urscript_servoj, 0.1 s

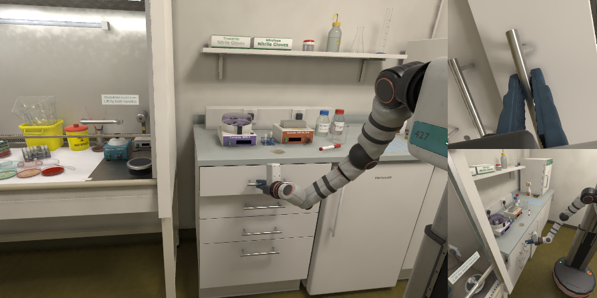R joints -16 28 51 -74 -48 57, 283 -565 790, 33 -90 -28, 0 -30 95, 12. Torso joints 836. Camera 590 400 1303, -14 -93 -33, -99 14 3
servoj([-0.2740, 0.4930, 0.8965, -1.2836, -0.8335, 0.9941])
rq_move(224)
set_torso([0.836])

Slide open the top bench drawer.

servoj([-0.3327, 0.3943, 1.0456, -1.2955, -0.9247, 0.9061])
rq_move(255)
